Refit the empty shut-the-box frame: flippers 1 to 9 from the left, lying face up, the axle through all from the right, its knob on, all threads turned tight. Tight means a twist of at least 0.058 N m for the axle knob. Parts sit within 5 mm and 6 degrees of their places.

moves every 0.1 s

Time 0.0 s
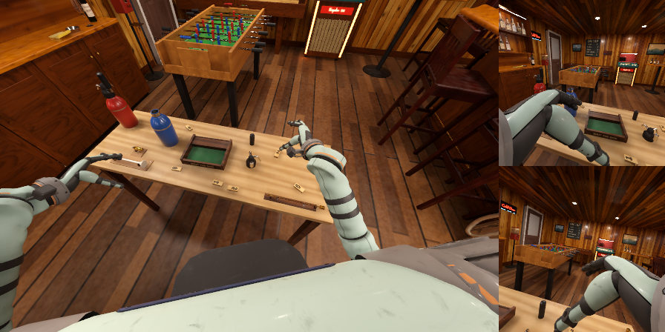C555 R533603355450568553535460585081t513490603i518589604m503590605e579622258 L408598314567564537539513409081t513510603i518411604m503411605e391605209 E490554

R501499499 L501498499
Lm500501500
Li498500500m500516499
Li496500500m500537488
Li496500500m501548468
Li497500500m502538463
Lm502518471
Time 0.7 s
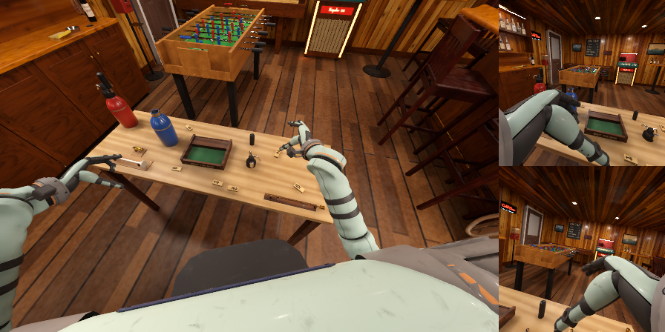C555 R533604355450568553535460585081t513490603i518589604m503590605e579622258 L408598314567564537539513409063t513510603i514411604m504459579e391605209 E490554

hold
Lm500502494
Lm500500496
Rm500499500
Ri498500500m500484499
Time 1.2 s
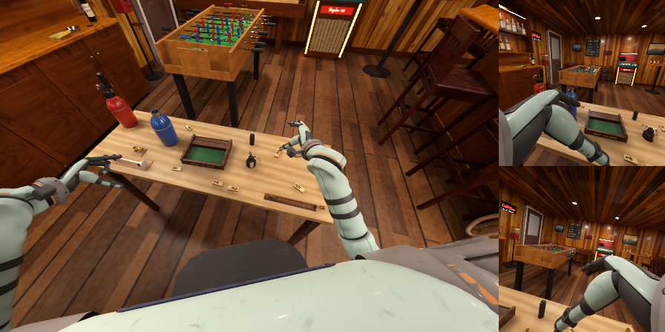C555 R533604355450568553535460585081t513490603i518589604m503589605e579622258 L408598314567564537539513409061t513511603i513411604m505463563e391605209 E490554

Ri496500500m500463488 Lm500500499
Ri496500500m501452468
Ri497500500m502462462
Rm502482471
hold
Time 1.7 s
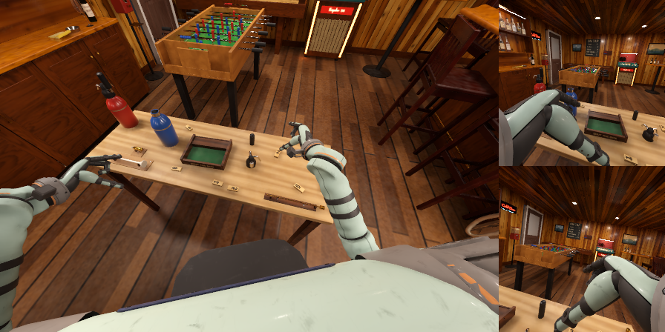C555 R533604355450568553535460585061t513490603i513589604m505537570e579622258 L408598314567564537539513409061t513511603i513411604m505463562e391605209 E490554

Rm500498494
Rm500500496
R501501500m500500497e495503499 L501501500e495497498
R501506500e487511497 L501507500e487493494
R500513500e483520496 L500513500e482493492
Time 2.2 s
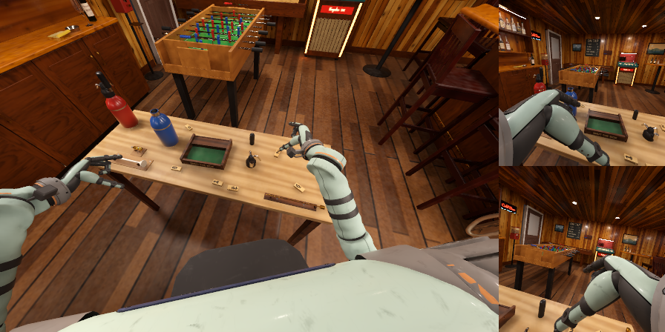C555 R533604355450568553535460585061t513489603i513589604m505537563e576624257 L408599314567564537539513409061t513511603i513411604m505463562e389603208 E490554

R500520499e483525496 L500519500e482497493
R500524500e484527494 L500524500e485501493
R500525500e485525495 L501524500500500500500e488504495
R501521500e489523497 L501520499e490506497
R502518499e491522500 L501517499e492507498
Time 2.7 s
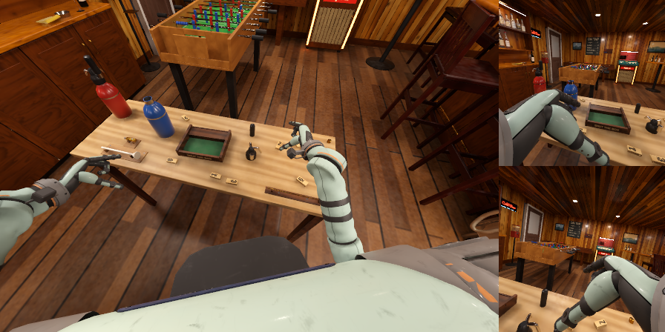C556 R533605352450568553535460585061t513489603i513589604m505537563e569625250 L409600310567564537539513409061t513511603i513411604m505463562e382591201 E490554

R501519499e491522499 L501518499e492507499
R501519499e491522500 L501518499e493507499
R501518500500500500500e491522500 L501518500500500500500e493507500
R501518500e491522501 L501518500e493506500
R501518499e491522500 L501518499e493505499
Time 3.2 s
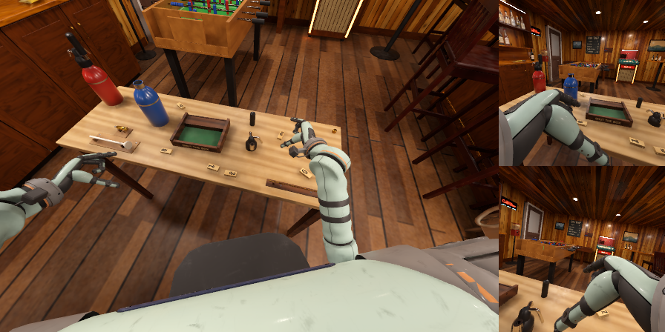C558 R534604347450568553535460585061t513489603i513589604m505537563e565624245 L410599306567564537539512409061t513511603i513411604m505463562e379582196 E490554

R501517499e490522500 L501516499e493504500
R501512499e489522503 L501511499e492501500
R501505499e489516504 L501505499e492495500
R501499499e492506502 L502500499501500500500e495492500
Re497499499
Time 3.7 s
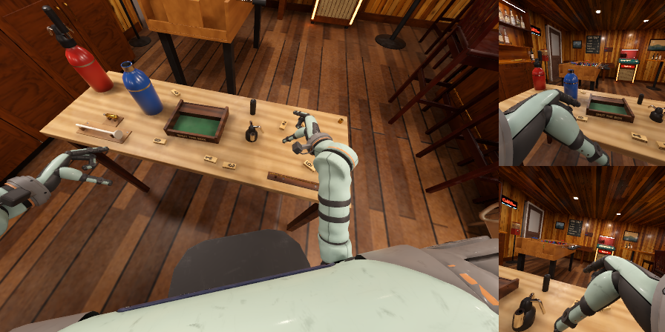C561 R535600343450568553535460585061t513489603i513589604m505537563e561624241 L411594301567564537539513409061t513511603i513411604m505463562e376571191 E490554

hold
hold
hold
hold
L503501499498501502500e501506501
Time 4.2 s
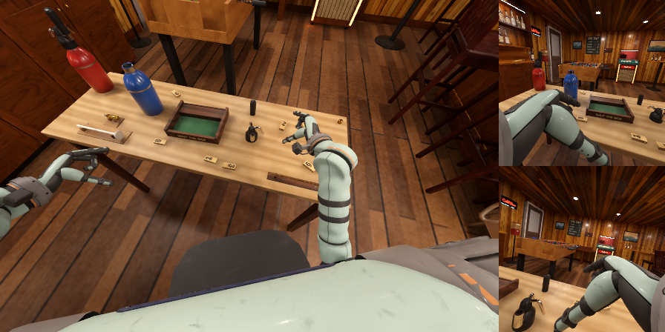C560 R535600343450568553535460585061t513489603i513589604m505537563e561624242 L411595301567564538539513409061t513511603i513411604m505463562e376572191 E490554

L506505497496504504500e504515504
L510508496494507507500e506523508
L514510496493511510500e509530514
L518511495492514512500e511534520
L519510494492517514500e513535524
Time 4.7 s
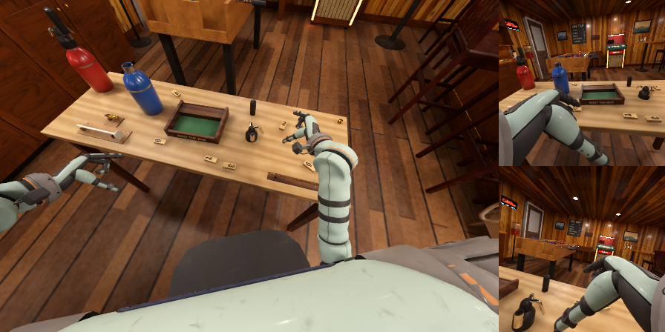C560 R535600343450568553535460585061t513489603i513589604m505537563e561624242 L416601299561577519522507403061t513511603i513411604m505463562e380585197 E490554

L519509493493518514500e515534527
L517506494495518514500e515529528
L512503495497516513500e513522526
L508501497499512510500e509515520
L505500498499507506500e505508512
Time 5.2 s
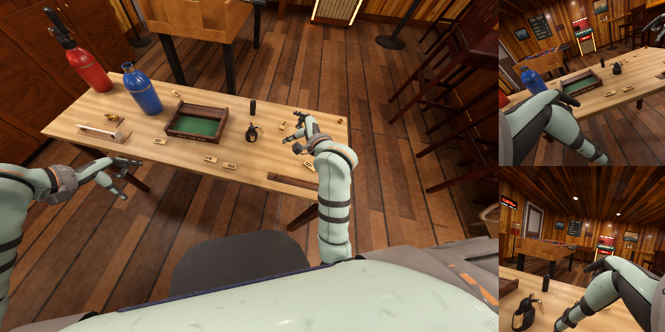C560 R535600343450568553535460585061t513489603i513589604m505537563e560624241 L423605296543590497491501400061t513511603i513411604m505463562e387599211 E490554

hold
hold
L501499499500500500500
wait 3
L501498499
hold
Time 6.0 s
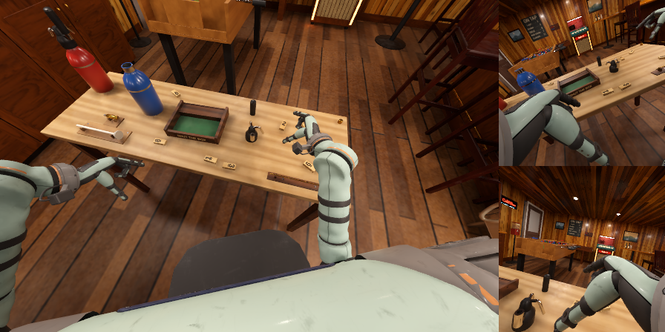C560 R535600343450568553535460585061t513489603i513589604m505537563e561624241 L424605296541591495489500401061t513511603i513411604m505463562e388600212 E490554

L501498499
L501498499
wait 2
E508494
E525481
E540469
E540469
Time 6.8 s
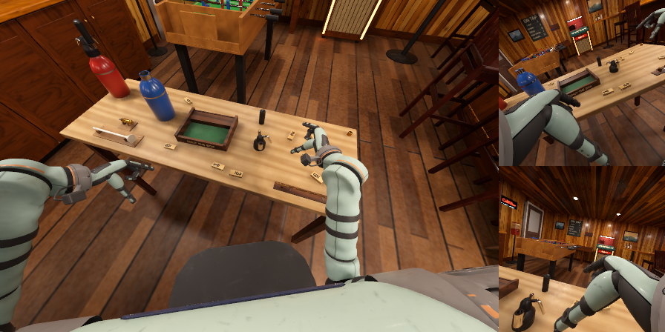C558 R542601340453568556540460583061t513489603i513589604m505537563e561625237 L427605299541591493483500401061t513511603i513411604m505463562e387601218 E493551

hold
hold
hold
hold
hold
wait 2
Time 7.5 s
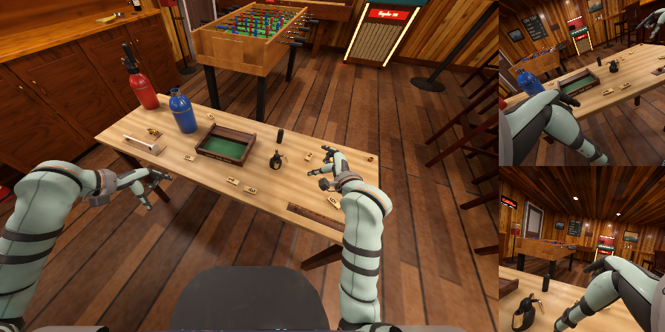C553 R554602333460568561549460577061t513489603i513589604m505537563e561626229 L436607306540591488472500404061t513511603i513411604m505463562e386602230 E500546

B501501499
B502506497
B505512495
B509519492
B512526488
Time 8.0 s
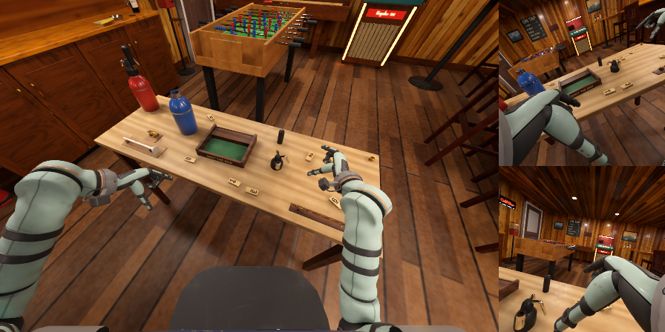C553 R554603333459568561549460577061t513489603i513589604m505537563e560626230 L436607306540591488472500404061t513511603i513411604m505463562e385602231 E500546

B515532485
B517538483
B520543481
B522548478
B524552476
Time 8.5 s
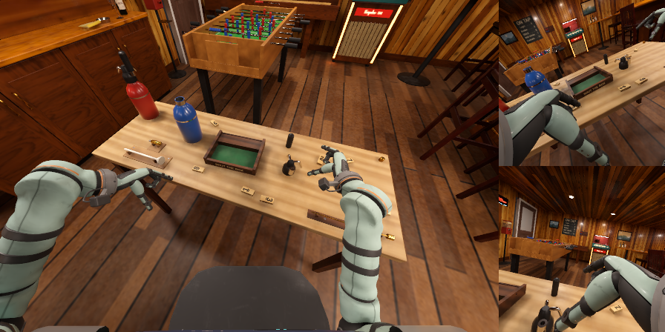C553 R554602333460568561549460577061t513489603i513589604m505537563e561626229 L436607306540591488472500404061t513511603i513411604m505463562e385602230 E500546

B526555474
B528558473
B529561472
B530563472
B530563471
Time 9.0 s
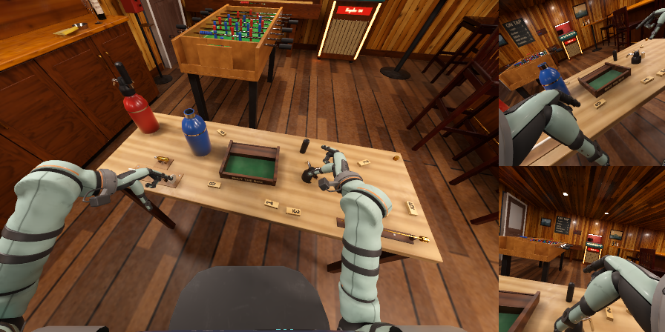C553 R554602333460568561549460577061t513489603i513589604m505537563e558626230 L436607306540591488472500404061t513511603i513411604m505463562e382602233 E500546

B530563471
B529562471
B529561472
B528559473
B527557474
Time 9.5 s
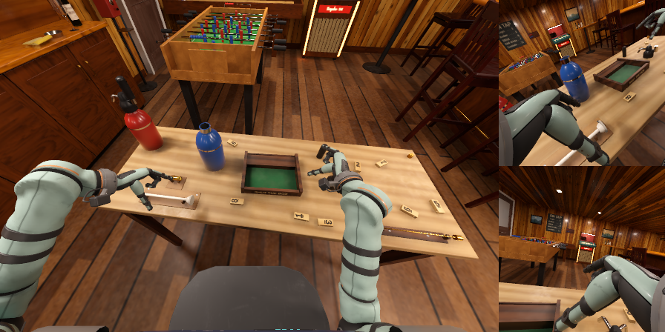C553 R554602333460568561549460577061t513489603i513589604m505537563e559626230 L436607306540591488472500404061t513511603i513411604m505463562e383602233 E500546

B525553476
B523549478
B520544480
B518539482
B515533484
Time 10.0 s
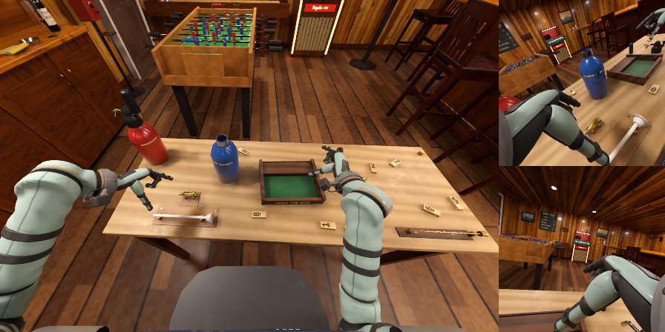C553 R555602333460568561549460577061t513489603i513589604m505537563e561626229 L437607306540591488472500404061t513511603i513411604m505463562e385602231 E500546

B512527487
B510521491
B507514494
B503507496
hold
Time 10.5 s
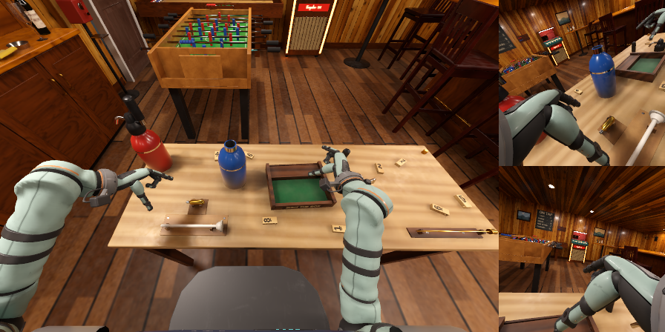C553 R555602333460569561549460577061t513489603i513589604m505537563e563626228 L437607306540591488472500404061t513511603i513411604m505463562e387602229 E500546

hold
hold
hold
hold
R496499503499497499500t500505501i499495501e509500507
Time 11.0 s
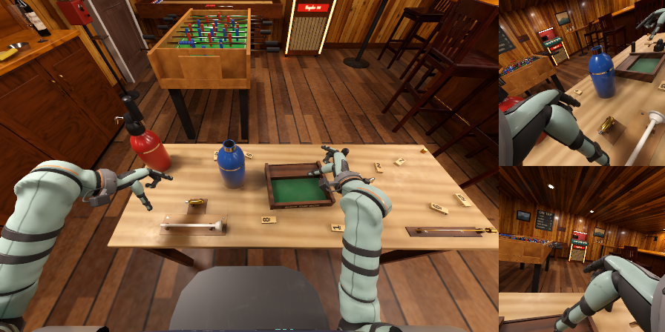C553 R554602333460568561549460577061t513489603i513589604m505537563e561626229 L436607306540591488472500404061t513511603i513411604m505463562e386602230 E500546

R490498507497492497500t500511501i499490501e522499517
R478497517493482494500t500509501i500492501e544493539
R466498527489473490500t500506500i500494500e554483561
R460500532488468486500t500501500i500499500
R456502534489465484500t500509501i500490501m500500499
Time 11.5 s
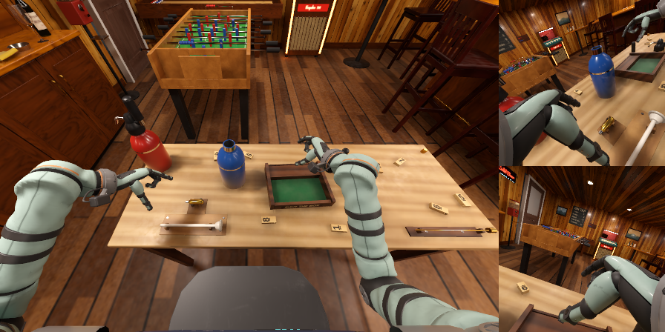C553 R539603344454582533510468594046t513499604i513579605m505537563e580620253 L436607306540591488472500404061t513511603i513411604m505463562e386602230 E500546

R454508533491464482500t500503500i500498500m500500499
R453516533493465481500t500508501i500492501e492465561
R452528533496465481500t500498499i500503499m500500501e476468553
R451537532499464481500m500500501e465468547
R452541531502465482500
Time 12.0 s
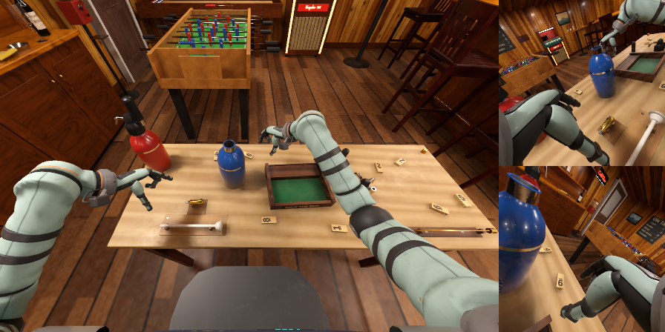C553 R513617361478598498440489579040t513504605i513575605m505537563e574601285 L436607306540591488472500404061t513511603i513411604m505463562e386602229 E500546

R455541529504467483500t500498500i500502500
R466535521505475487500
R478525512505484492500
R489515505503492496500
R497506500
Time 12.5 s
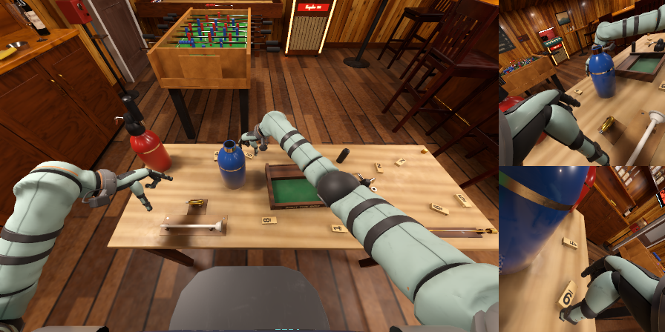C553 R498634371500600499413501549043t513502605i513577605m505537563e553587297 L436607306540591488472500404061t513511603i513411604m505463562e386602229 E500546

hold
R500499499501500500500
hold
hold
R501498498
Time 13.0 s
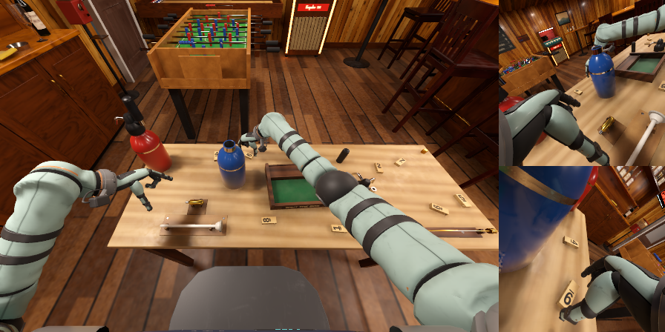C553 R498635371500600500413500549043t513502605i513577605m505537563e552587297 L436607306540591488472500404061t513511603i513411604m505463562e386602229 E500546

hold
hold
hold
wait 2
R501497498
R502496497
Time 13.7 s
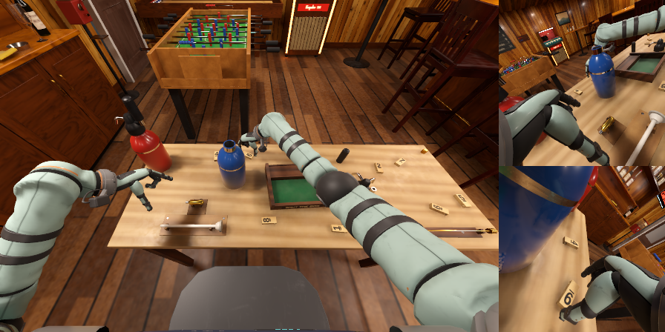C553 R498635371500600500413500549043t513502605i513577605m505537563e553587297 L436607306540591488472500404061t513511603i513411604m505463562e386602229 E500546

hold
hold
hold
R501502499
R501505500
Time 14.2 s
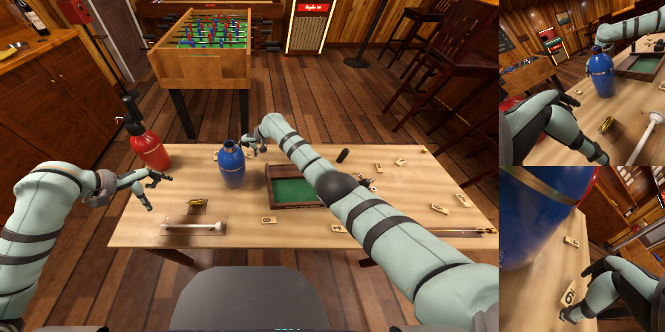C553 R498636371500600500413500549043t513502605i513577605m505537563e553587297 L436607306540591488472500404061t513511603i513411604m505463562e386602229 E500546

R501508501
R502510501
R502508501
R502506500t500502500i500497500
R501502499t500504500i500495500
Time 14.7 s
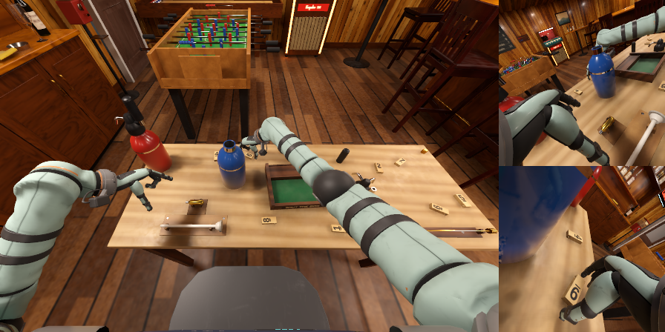C553 R499641372500600500413500549042t513502605i513576605m505537563e550586297 L436607306540591488472500404061t513511603i513411604m505463562e386602229 E500546

R500499499t500504500i500495500
R499498499t500504500i500495500
R499498499t500503500i500495500
Rt500503500i500495500
Rt500504500i500495500
Ri500495500
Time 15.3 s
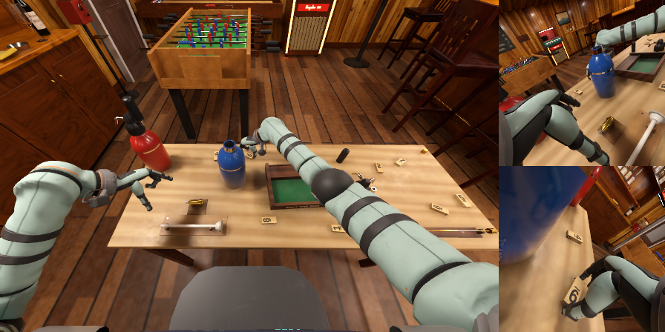C553 R498641372500600500413500549032t513508605i513568605m505537563e549585298 L436607306540591488472500404061t513511603i513411604m505463562e386602229 E500546

Rt500502500i500497500m500500499
Rt501506500i501493500m500500498
Rt501511500i501490499m500500497
hold
R501496499t500513499i501489498m500500497
R501493499
R501489498m500500497
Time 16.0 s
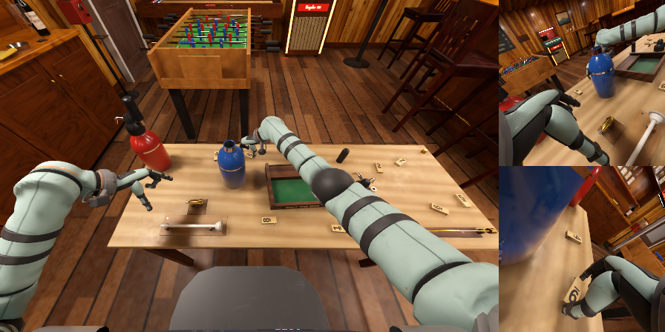C553 R498640373500600500413500549031t513509605i513566605m505537559e549585298 L436607306540591488472500404061t513511603i513411604m505463562e386602229 E500546

R501486498
R501487498
R502488498t501511499i501488499m500500497
R502481498500499501500
R502473498500498501500
